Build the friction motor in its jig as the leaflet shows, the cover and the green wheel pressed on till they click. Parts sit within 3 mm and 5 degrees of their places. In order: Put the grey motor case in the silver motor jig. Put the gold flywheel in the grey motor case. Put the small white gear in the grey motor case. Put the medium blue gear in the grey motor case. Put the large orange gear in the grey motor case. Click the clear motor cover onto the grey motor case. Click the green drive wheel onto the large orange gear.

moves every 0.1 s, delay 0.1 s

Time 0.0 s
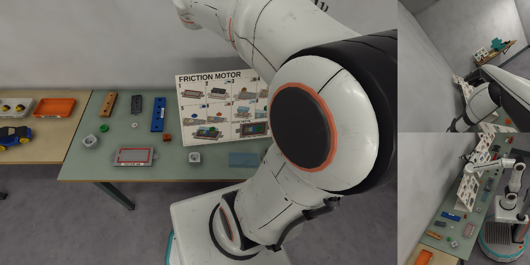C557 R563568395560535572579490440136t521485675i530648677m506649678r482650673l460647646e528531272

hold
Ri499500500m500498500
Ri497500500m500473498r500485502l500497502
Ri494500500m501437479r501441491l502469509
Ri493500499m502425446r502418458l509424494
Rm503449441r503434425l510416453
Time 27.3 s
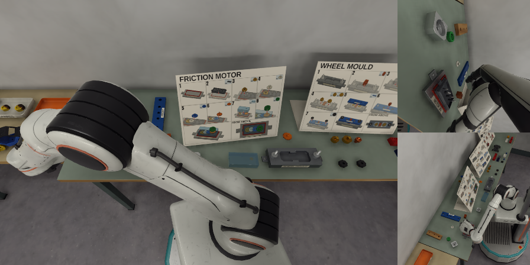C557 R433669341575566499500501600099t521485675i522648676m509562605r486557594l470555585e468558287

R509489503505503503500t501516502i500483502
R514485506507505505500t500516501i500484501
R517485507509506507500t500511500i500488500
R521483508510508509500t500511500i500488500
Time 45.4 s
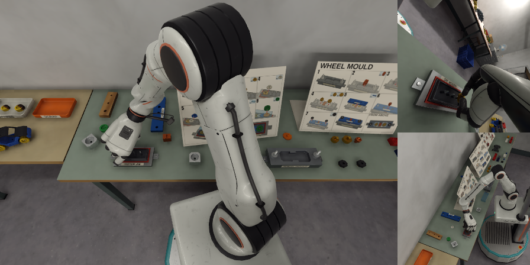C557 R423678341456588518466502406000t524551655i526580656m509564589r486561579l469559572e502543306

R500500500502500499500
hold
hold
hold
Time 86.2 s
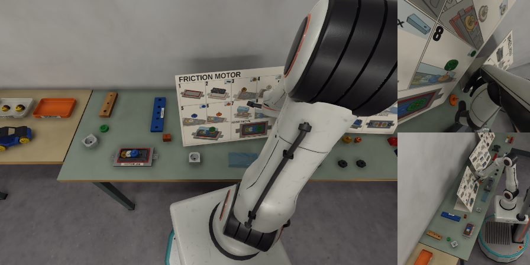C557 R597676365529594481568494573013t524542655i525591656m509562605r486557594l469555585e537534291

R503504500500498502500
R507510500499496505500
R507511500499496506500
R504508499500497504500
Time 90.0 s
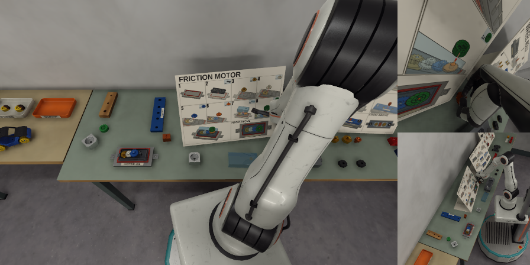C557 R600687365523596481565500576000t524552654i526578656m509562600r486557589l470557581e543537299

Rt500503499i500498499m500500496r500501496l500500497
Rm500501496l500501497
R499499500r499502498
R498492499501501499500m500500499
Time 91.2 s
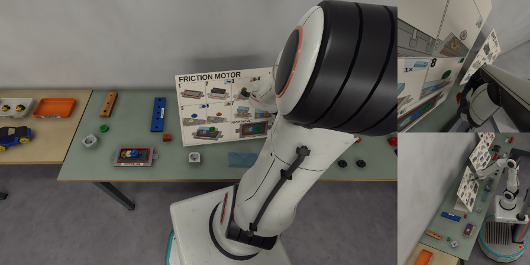C557 R583666361522596481585491552000t524552655i526578657m509563591r486560581l469559574e530532279

R447492490497505504500m500500499
R447496491496502505500m500500499r500501499l500500499
R446497491496500505500
R446498491496497505500
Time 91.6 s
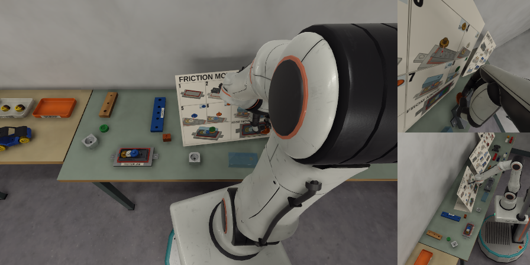C557 R563662357518596478588494546000t524552655i526578657m510564590r486561580l469559573e528531275

R446498491497495505500
R445499491497493505500
R444499492497490504500
R444499493497487504500
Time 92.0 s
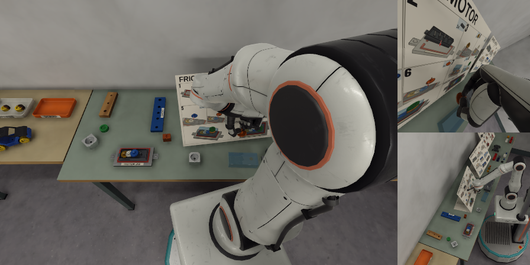C557 R539661353516596477585498553000t524552655i526578657m510564589r486561580l468559572e528531272

R445499493497485505500
R445500493497483505500
R447500493498481504500
R450500494499481503500
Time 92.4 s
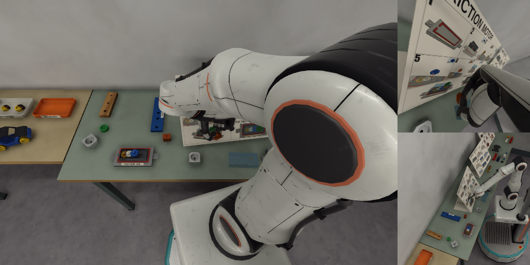C557 R515661350519596478571502570000t524552655i526578657m510564589r486561580l468559572e528531271

R453500494499481503500
R456501494499481503500
R458500495499481503500
R460500495499481503500
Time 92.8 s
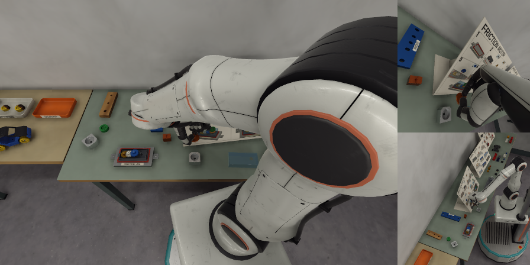C557 R494661347523596484547503588000t524552655i526578657m510564589r486561580l468559572e527531272

R461501495500481502500
R463501495501481502500
R462501496501480502500
R464501496501481501500
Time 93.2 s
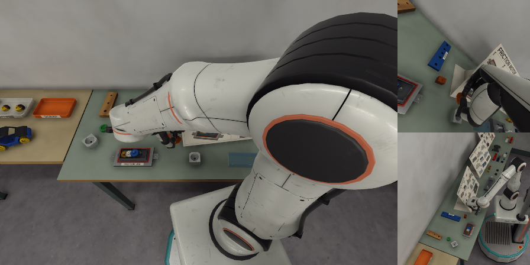C557 R477661346526596492520503598000t524552655i526578657m510564589r486561580l468559572e524531273

R464502495501481501500
R465503495501480501500
R467503496501480501500
R467504496501481501500
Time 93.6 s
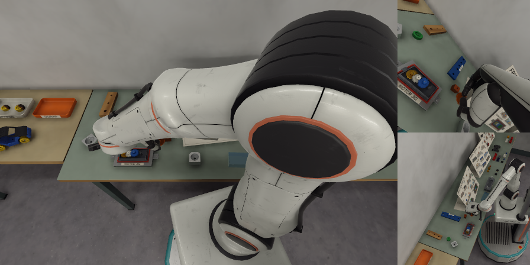C557 R461662344528596501491501600000t524552655i526578657m510564589r486561580l468559572e521532275

R468506496501481501500
R470509496501482501500
R475512496501485500500
R482516497500487500500
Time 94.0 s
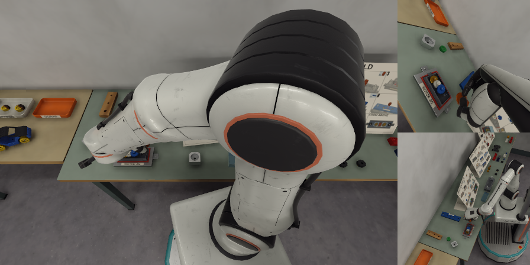C557 R446666343527595512461500592000t524552655i526578657m510564589r486561580l468559572e514533277

R487518498499490501500
R494516499498494501500
R498511500
R500505500
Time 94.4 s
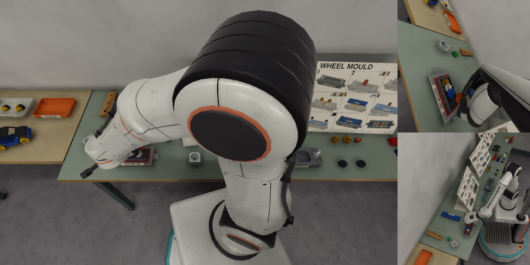C557 R441673342527595514451501587000t524552655i526578657m510564589r486561580l468559572e509534279

Rt502506497i501495497
Rt502504498i501497498l501500500
Rt501503499m500500502r500499501l501500502
Rm500499503r500499502l501499503
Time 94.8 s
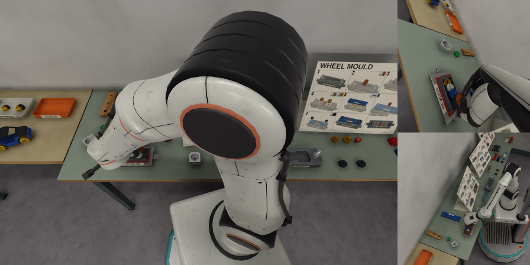C557 R440674342526596514450501587000t525552655i526578657m510564589r486561580l468559572e508534280

Ri500498499m500499503r500499503l501499503
Rm500500503
hold
R502499500
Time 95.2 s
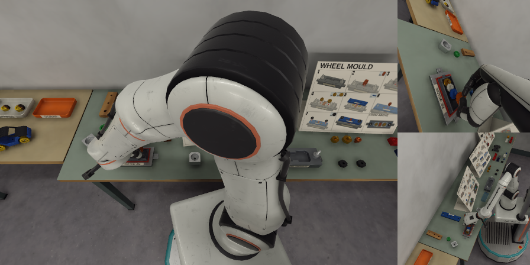C557 R440674342526596514450501587000t525552655i526578657m510563593r486560583l469558575e508534280

hold
hold
hold
hold
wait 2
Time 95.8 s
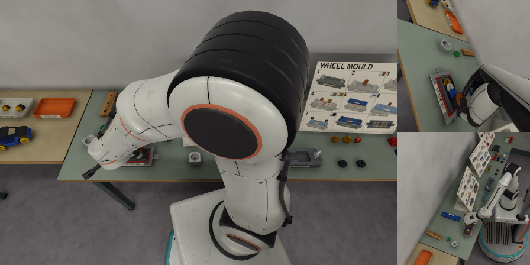C557 R441674342526596514450501587000t525552655i526578657m510563594r486560583l469558575e509534280

hold
R502499500499500501500
R502499500498500502500
R503499501498500503500
R503499501498500504500
R503499500497500505500
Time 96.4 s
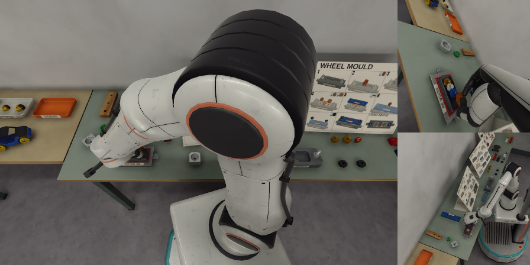C557 R441674342523597511450502587000t525552655i526578657m510563594r486560583l469558575e510534279

R502499499496500505500
R503499500497500505500
R503499500497500504500
R502499500497500504500
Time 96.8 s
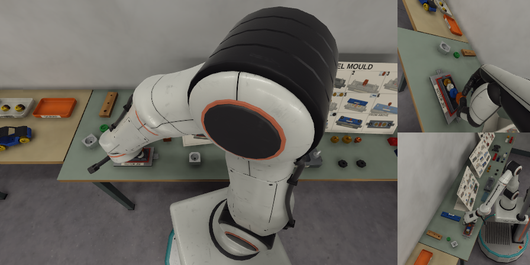C557 R441674342516598507450502586000t525552655i526578657m510563594r486560583l469558575e513533279

R502499500498500503500
R502499500499500502500
R502501500
R501503500
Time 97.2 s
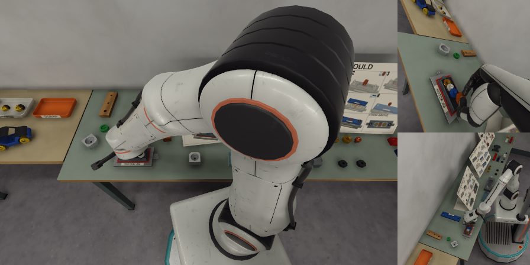C557 R441674342512599504450503586000t525552655i526578657m510563594r486560583l469558575e515533278

R501503500
R501502500
R501502500
R501502500
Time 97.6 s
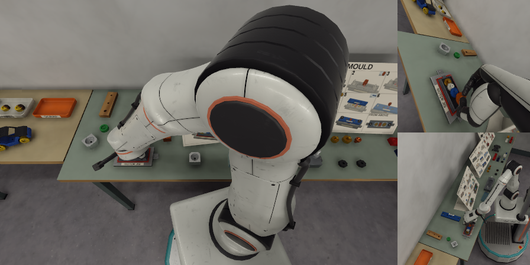C557 R442676342512599504450503586000t525552655i526578657m510563594r486560583l469558575e514533279

R501502500
R501503500
R501504500
R501504500
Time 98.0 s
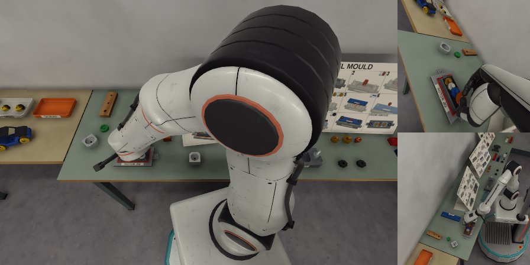C557 R442677342512599504450503586000t525552655i526578657m510563594r486560583l469558575e513533280

R501504500
R501504500
hold
R501499500t500504498i500497499
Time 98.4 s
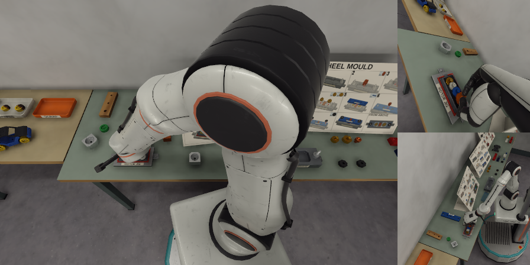C557 R441679342512599504450503586000t525552655i526578656m510563594r486560583l469558575e512533281

Rm500500499r500500499l501500499
Rm500500498
hold
hold
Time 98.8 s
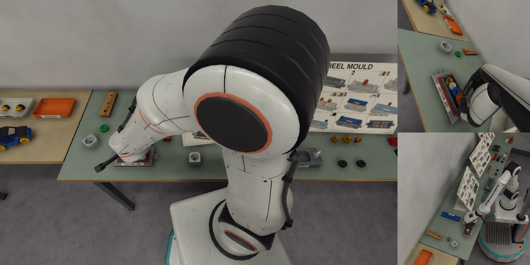C557 R441678342512599504450503586000t524552655i526578657m510563592r486560582l470558575e512533281

hold
Rt500502499i500498499
Rt500501500i500499500
Rt500499500i500501500
Rt500498500i500502500
Rt500497500i500503500
Rt500496500i499505500m500500502r500500501l500500501
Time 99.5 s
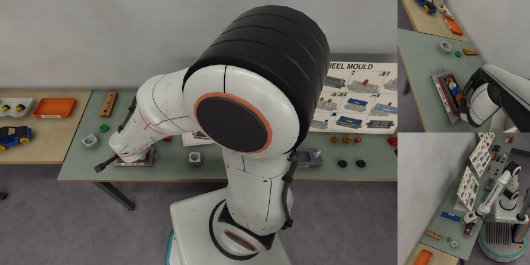C557 R441678342512599504450503586000t524551655i526579657m510563592r486560582l470558575e512533281

Rt500492500i499509500m500499507r500498506l500499502
Rt499487500i498513500m499500508r500498507l501497504
Rt499484503i498516500m499500508r499500505l501497505
Rt496484511i497516509m500500506r500500503l501498504
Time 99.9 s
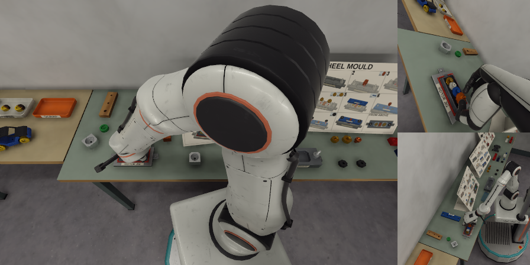C557 R441679342512599504450503586012t524542655i525590657m509562599r486558588l470556577e512533281

Rt497486517i498512517m500499504r500500503
Rt499491515i499505514r500500503l500500502
Rt501495508i500505508m500500501r500500502l500500502
Rr500499502
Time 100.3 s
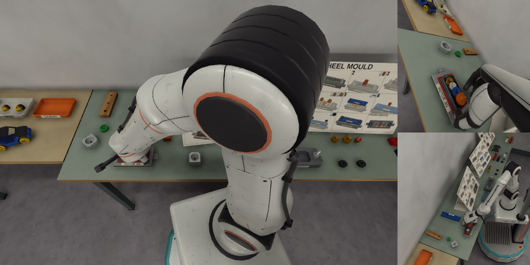C557 R441679342512599504450503586041t521522672i522608673m509562605r486558592l470554582e512533281

Rt500498500l501501502
hold
Rt500501499l500501501
Rt500501500
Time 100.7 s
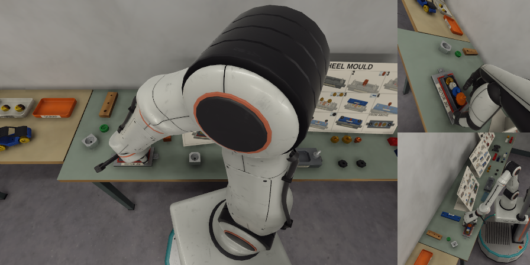C557 R441678342512599504450503586045t521520675i522612676m509562605r486557594l470555584e512533281

R502496500
R502488500500501501500t499501500
R503484500499504502500t500501500
R505485501498508503500
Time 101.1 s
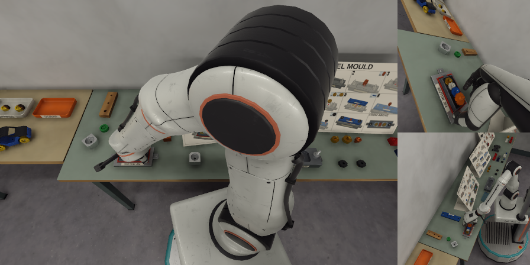C557 R442676342511599504450502587044t521521675i522612676m509562605r486557594l470555584e514533279

R507488502496512504500
R508489502495515505500
R508490502495516506500
R508491502495517506500
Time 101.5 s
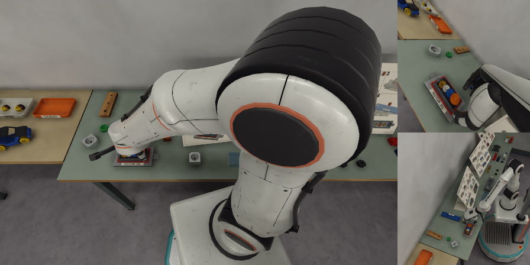C557 R444671342505600497466504594044t521522675i522612676m509562605r486557594l470555584e519532276

R509492502495517505500
R510492502495516505500t499500500
R511493501495516505500t498500500
R511494501495517504500t500499500
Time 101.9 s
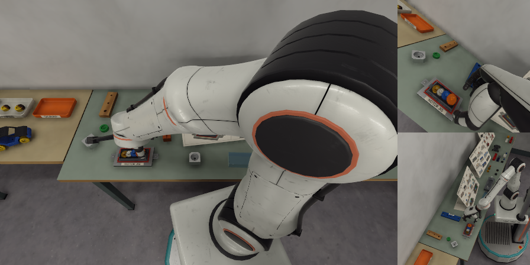C557 R447667342492599489494511599044t521522675i522612676m509562605r486557594l470555584e524531273

R512495501494517504500
R513495501494517504500
R514496501494517503500t501500500
R514497501494517503500
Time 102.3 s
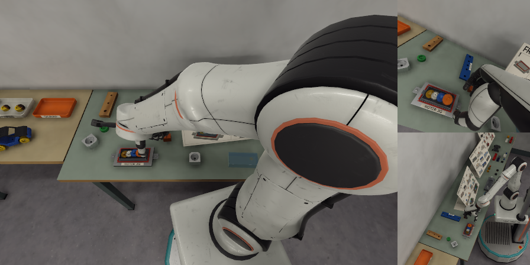C557 R451665342483597484516518597044t521521675i522612676m509562605r486557594l470555584e527531272

R514498501494517503500
R515498500494517503500
R516498500493517502500
R517499500493517502500
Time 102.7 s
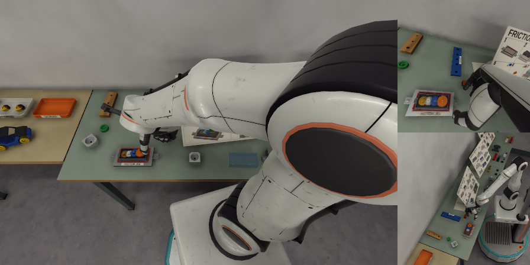C557 R457664342473594481540529587044t522521675i522612676m509562605r486557594l470555584e529531271

R516499500494516502500
R516499499494516501500
R518499499493517501500
R518500499493517501500
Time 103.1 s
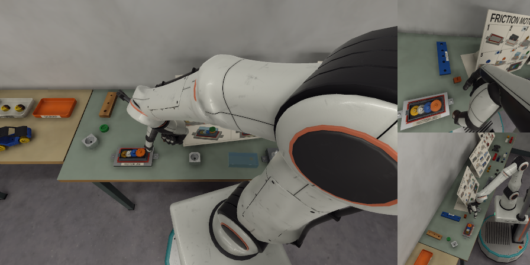C557 R463663342464591480559538571044t522521675i522612676m509562605r486557594l470555584e530531269

R518500499493517501500
R519500499493517501500
R519500499493517500500
R519501498493517500500
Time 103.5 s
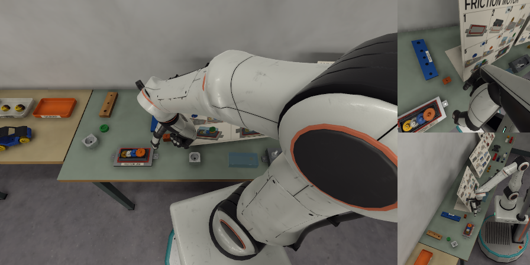C557 R471663341457588482574547548044t522521675i522612676m509562605r486557594l470555584e530531268

R520501498493517500500
R520500498493517499500
R520500498493517499500
R521501498493516499500
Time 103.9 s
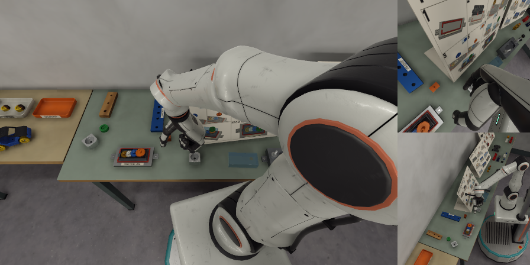C557 R479663341452586485584551521044t522521675i522612676m509562605r486557594l470555584e530531268

R522501498493517499500
R521500498493517499500
R521500498493517498500
R522500498493516498500
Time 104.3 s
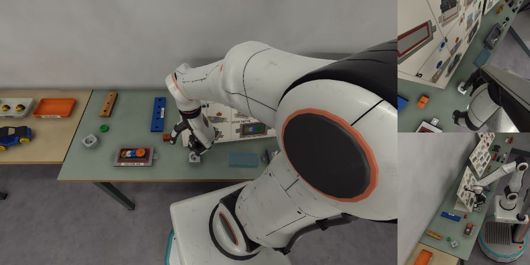C557 R488663340448585489586551493044t522521675i522612676m509562605r486557594l470555584e530531268

R522500498493516498500
R523500497493517498500
R523500497493517498500
R523500498493517498500
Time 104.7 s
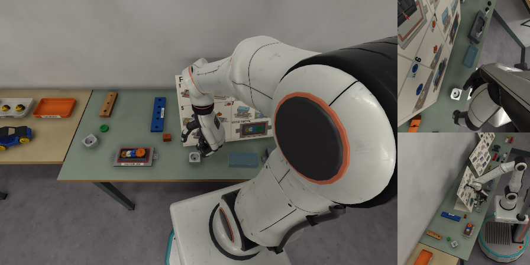C557 R498663339448585495580547462044t522521675i522612676m509562605r486557594l470555584e529531270

R523500498492517498500
R524500497492516498500
R524500497493516498500
R524500497493517497500
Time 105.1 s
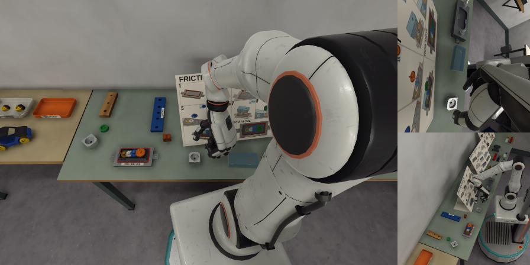C557 R509663338448586498567540438044t522521675i522612676m509562605r486557594l470555584e528531274

R524500497493517497500
R524501498493517498500
R524502497492516498500
R524502497492516498500
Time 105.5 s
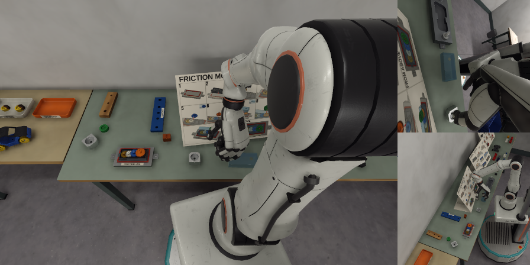C557 R518663337450587502551532420044t522521675i522612676m509562605r486557594l470555584e529531278

R525502497492517498500
R525503497492516498500
R525505497492516498500
R524508497491516498500
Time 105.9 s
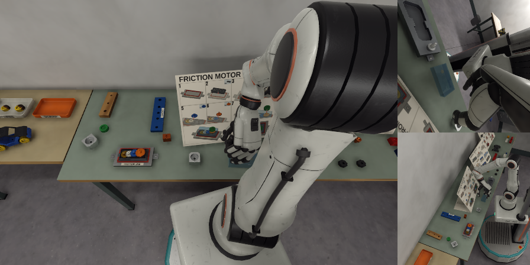C557 R530664336453588504526518405044t522521675i522612676m509562605r486557594l470555584e532533287

R522511496491515499500
R518513497492513501500
R515514497493512501500
R512514499495509501500
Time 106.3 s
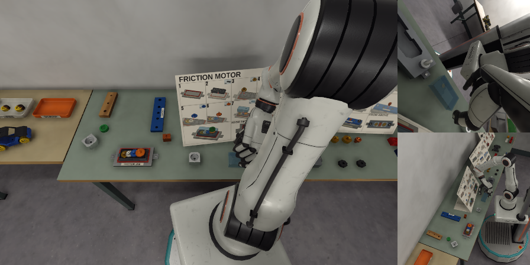C557 R539668335454589503506507400044t522521675i522612676m509562605r486557594l470555584e537535295

R509514499496506501500
R505512499498503501500
R502508499
R500503499500500500500
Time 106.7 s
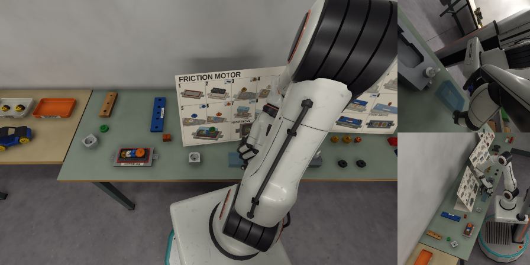C557 R542675334452588502496500400044t522521675i522612676m509562605r486557594l470555584e543539303

hold
hold
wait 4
R499500500
hold
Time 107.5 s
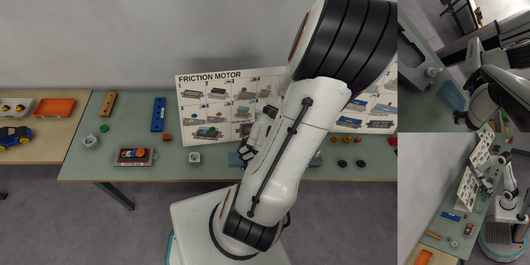C557 R543675334452588502496500400044t522521675i522612676m509562605r486557594l470555584e543539304

hold
hold
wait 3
R499505499
R498512500
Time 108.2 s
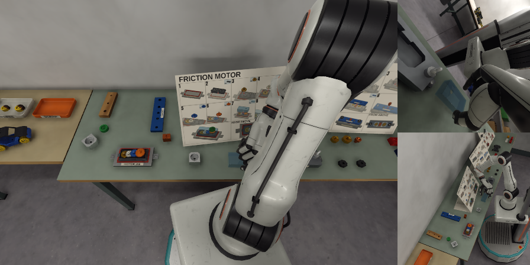C557 R542676334452588502496500400044t522521675i522612676m509562605r486557594l470555584e543539304

R498516500500499499500
R499516500
R500512499
R500507500
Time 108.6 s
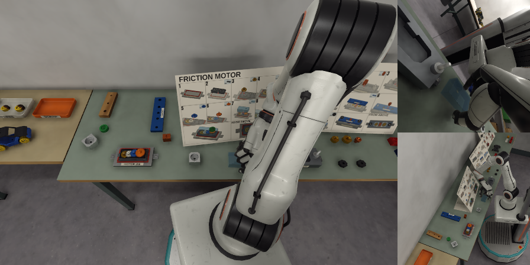C557 R542683334452588501497499400044t522521675i522612676m509562605r486557594l470555584e544542309

R500503499
Rt502502500
Rt502500500
Rt502502499
Rt500501499i500498495
Rt500504494i500495491
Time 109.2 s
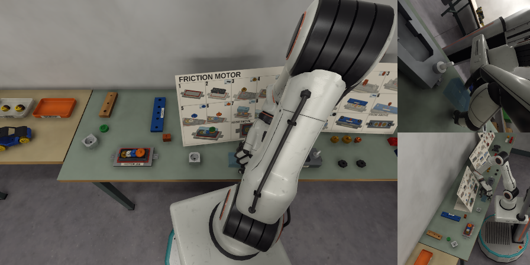C557 R542684334452588501497500400044t521521674i522611676m509562605r486557594l470555584e545542310

Rt500503493i500496491
Ri501496491
R500500500t500501496i501496491
Rt501506489i501496492
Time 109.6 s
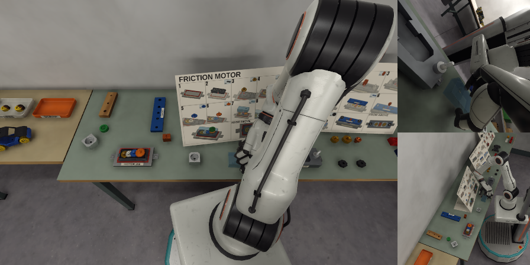C557 R542684334452588501497500400037t522525667i522605664m509562605r486557594l470555584e545542310

Ri501496496
Ri500500499
Rt499502504i500496499m500500499r500500499
Rt499506504i501491498m500500495r500500496l501501497
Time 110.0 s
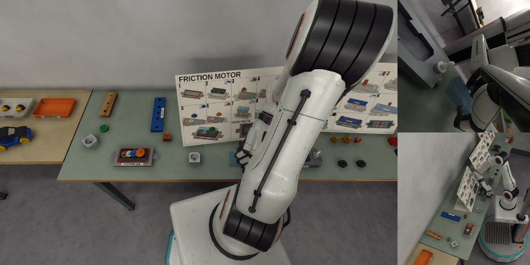C557 R542684334452588501497500400031t523530657i523602657m509562605r486557594l470555584e545542310

Rt500511502i502488497l501501496
Rt501512498m500500495r500500496
Rt503514492i502489496m500500496r500500496l501501496
Rm500500496r500500496
